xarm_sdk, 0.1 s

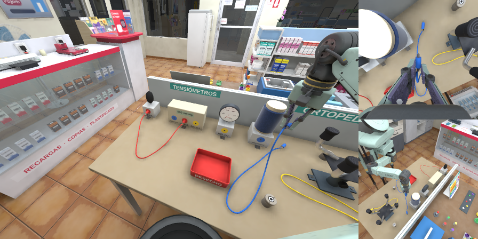R 602 -389 205, 0 -4 -100, -77 -63 2, 12. Base. Camera 241 3 518, 76 3 -64, 3 -100 0
arm.set_servo_cartesian([601.9, -388.5, 204.9, 178.6, -1.6, -50.7])
arm.set_gripper_position(84)
base.move(0.0, 0.0, 0.0)

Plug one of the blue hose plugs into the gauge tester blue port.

arm.set_servo_cartesian([603.8, -325.4, 209.9, 179.3, -0.8, -46.3])
arm.set_gripper_position(0)
base.move(0.2, 0.0, 0.0)
